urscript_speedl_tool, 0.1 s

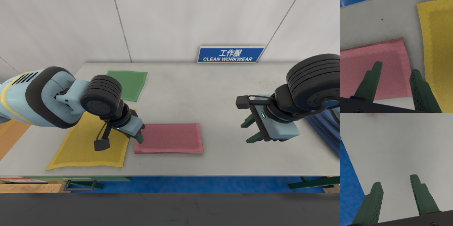R 252 330 178, 0 100 9, 0 -9 100, 42. L -128 387 189, 9 100 0, -90 8 43, 42. Base. Head 0 52. Camera 1265, 0 79 61, 100 0 0

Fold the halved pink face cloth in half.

speedl(in_tool([-0.145, 0.022, -0.002, 0.00, 0.00, 0.00]), a=5) # right
rq_move(158) # right
speedl(in_tool([-0.034, 0.013, -0.005, 0.07, -0.01, -0.57]), a=5) # left
rq_move(157) # left
set_base([0.000, 0.000, 0.00])
set_head([0.00, 0.00])
